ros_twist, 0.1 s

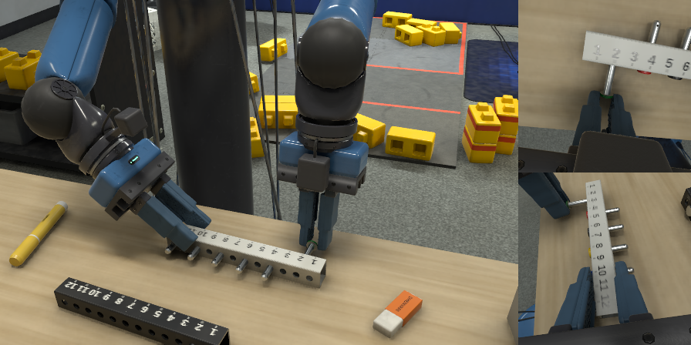R 363 -133 29, 52 59 -61, 75 -66 0, 25. L 413 13 18, 13 -11 -99, -66 -75 0, 13. Camera 895 -204 427, -82 25 -52, 31 95 -3

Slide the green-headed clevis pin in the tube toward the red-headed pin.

right_twist: {linear: {x: 0.000, y: 0.000, z: 0.000}, angular: {x: 0.00, y: 0.00, z: 0.00}}
right_gripper: {position: 0.000}
left_twist: {linear: {x: 0.031, y: -0.027, z: -0.003}, angular: {x: 0.00, y: 0.00, z: 0.00}}
left_gripper: {position: 0.000}
